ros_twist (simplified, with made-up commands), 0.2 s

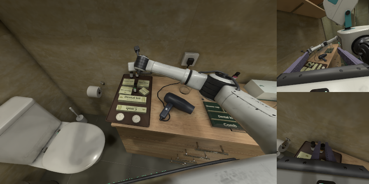R 732 -107 95, 78 -4 -62, -5 -100 0, 19. L 250 255 383, 18 -98 -7, -98 -18 -9, 128. Base. Camera 148 -13 489, 66 -11 -74, -17 -99 0

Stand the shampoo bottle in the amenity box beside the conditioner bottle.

right_twist: {linear: {x: -0.057, y: -0.054, z: 0.122}, angular: {x: 0.00, y: -0.01, z: 0.11}}
right_gripper: {position: 0.016}
left_twist: {linear: {x: 0.000, y: 0.000, z: 0.000}, angular: {x: 0.00, y: 0.00, z: 0.00}}
left_gripper: {position: 0.128}
cmd_vel: {linear: {x: 0.000, y: 0.000}, angular: {z: 0.00}}
